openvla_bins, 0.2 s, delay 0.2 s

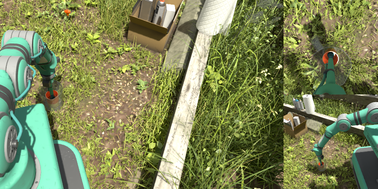R -485 27 1407, -16 59 79, 98 21 4, 0. Camera 1257, 15 -59 -79

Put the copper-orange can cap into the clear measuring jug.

128 128 128 128 128 128 255
